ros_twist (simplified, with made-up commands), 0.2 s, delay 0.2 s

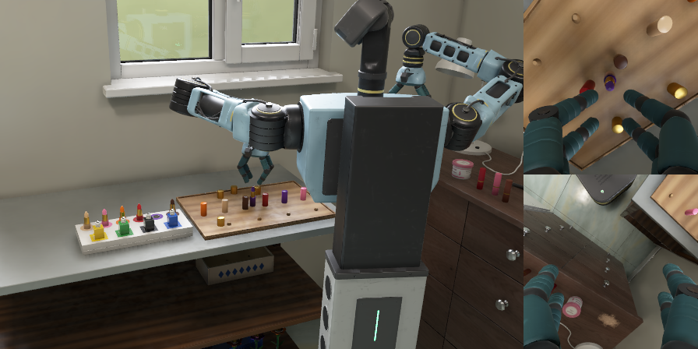R 422 -240 1121, 0 0 -100, 57 82 0, 112, tips 19 -66 131, 19 66 131, -19 66 131, -19 -66 131. L 479 217 879, 0 1 -100, 41 91 0, 27, tips 19 22 131, 19 -22 131, -19 -22 131, -19 22 131. Base. Camera -1201 407 1552, 92 -12 -36, -11 -99 3

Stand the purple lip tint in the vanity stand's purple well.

right_twist: {linear: {x: -0.002, y: 0.001, z: 0.001}, angular: {x: 0.00, y: 0.00, z: 0.00}}
right_gripper: {position: 0.112}
right_thumb: {thumb_x: 0.000, thumb_y: 0.000, thumb_z: 0.000}
right_index: {index_x: 0.000, index_y: 0.000, index_z: 0.000}
right_middle: {middle_x: 0.000, middle_y: 0.000, middle_z: 0.000}
right_ring: {ring_x: 0.000, ring_y: 0.000, ring_z: 0.000}
left_twist: {linear: {x: -0.003, y: -0.005, z: -0.104}, angular: {x: 0.00, y: 0.00, z: 0.00}}
left_gripper: {position: 0.007}
left_thumb: {thumb_x: 0.000, thumb_y: -0.037, thumb_z: 0.004}
left_index: {index_x: 0.000, index_y: 0.032, index_z: 0.005}
left_middle: {middle_x: 0.000, middle_y: 0.036, middle_z: 0.005}
left_ring: {ring_x: 0.000, ring_y: -0.036, ring_z: 0.004}
cmd_vel: {linear: {x: 0.000, y: 0.000}, angular: {z: 0.00}}
